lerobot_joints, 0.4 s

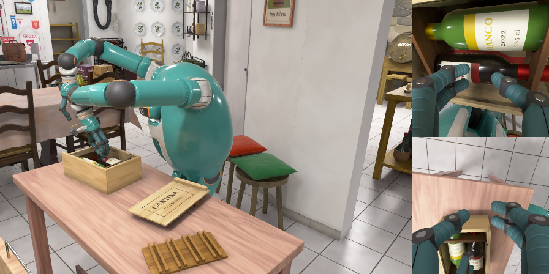R joints 119 57 -93 100 -68 81 34, 459 -123 1039, -1 -1 -100, -86 -51 1, 28, tips 0 -23 146, 12 22 146, -12 22 147. L joints 102 45 -85 99 -71 92 5, 388 95 942, -28 16 -95, 32 -92 -25, 29, tips 0 23 146, 12 -22 147, -12 -23 146. Torso joints 468. Base. Camera 576 1387 1441, -43 -84 -33, -90 44 3
{"right_j1.pos": 118.7, "right_j2.pos": 57.3, "right_j3.pos": -92.8, "right_j4.pos": 100.5, "right_j5.pos": -68.1, "right_j6.pos": 81.4, "right_j7.pos": 33.6, "right_grip.pos": 22, "right_thumb_x.pos": 0.0, "right_thumb_y.pos": -23.3, "right_thumb_z.pos": 145.7, "right_index_x.pos": 11.5, "right_index_y.pos": 22.2, "right_index_z.pos": 146.1, "right_middle_x.pos": -11.5, "right_middle_y.pos": 22.0, "right_middle_z.pos": 146.8, "left_j1.pos": 101.9, "left_j2.pos": 44.6, "left_j3.pos": -84.7, "left_j4.pos": 99.1, "left_j5.pos": -71.4, "left_j6.pos": 92.4, "left_j7.pos": 4.8, "left_grip.pos": 23, "left_thumb_x.pos": 0.0, "left_thumb_y.pos": 23.4, "left_thumb_z.pos": 145.7, "left_index_x.pos": 11.5, "left_index_y.pos": -22.4, "left_index_z.pos": 146.7, "left_middle_x.pos": -11.5, "left_middle_y.pos": -22.9, "left_middle_z.pos": 146.5, "t1.pos": 468.1, "forward.pos": 0.0, "left.pos": 0.0, "turn_left.pos": 0.0}

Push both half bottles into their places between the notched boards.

{"right_j1.pos": 118.6, "right_j2.pos": 57.3, "right_j3.pos": -92.8, "right_j4.pos": 100.4, "right_j5.pos": -68.1, "right_j6.pos": 81.4, "right_j7.pos": 33.6, "right_grip.pos": 23, "right_thumb_x.pos": 0.0, "right_thumb_y.pos": -23.3, "right_thumb_z.pos": 145.8, "right_index_x.pos": 11.5, "right_index_y.pos": 22.4, "right_index_z.pos": 146.1, "right_middle_x.pos": -11.5, "right_middle_y.pos": 21.6, "right_middle_z.pos": 147.1, "left_j1.pos": 102.1, "left_j2.pos": 44.1, "left_j3.pos": -85.1, "left_j4.pos": 98.6, "left_j5.pos": -71.0, "left_j6.pos": 93.5, "left_j7.pos": 4.7, "left_grip.pos": 23, "left_thumb_x.pos": 0.0, "left_thumb_y.pos": 24.0, "left_thumb_z.pos": 145.8, "left_index_x.pos": 11.5, "left_index_y.pos": -22.7, "left_index_z.pos": 146.8, "left_middle_x.pos": -11.5, "left_middle_y.pos": -22.5, "left_middle_z.pos": 146.3, "t1.pos": 468.1, "forward.pos": -0.1, "left.pos": -0.1, "turn_left.pos": 0.0}
